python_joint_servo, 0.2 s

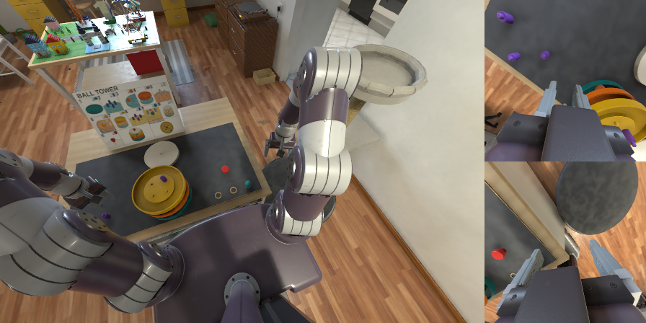R joints 24 15 26 115 0 23 0, 345 -316 922, 0 0 -100, -41 -91 0, 94. L joints 34 24 27 96 1 33 -1, 380 403 915, 0 -2 -100, 57 -82 1, 35. Torso joints 709. Base. Camera 5 -23 1569, 48 -17 -86, -34 -94 0
right.servo_j([0.422, 0.266, 0.462, 2.013, 0.002, 0.401, -0.005])
right.gripper.move(0.094)
left.servo_j([0.599, 0.425, 0.474, 1.673, 0.025, 0.583, -0.011])
left.gripper.move(0.035)
torso.move(0.709)
base.move(0.000, 0.000, 0.000)

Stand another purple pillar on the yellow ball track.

right.servo_j([0.422, 0.266, 0.462, 2.012, -0.001, 0.401, -0.002])
left.servo_j([0.699, 0.535, 0.466, 1.571, 0.009, 0.569, 0.011])
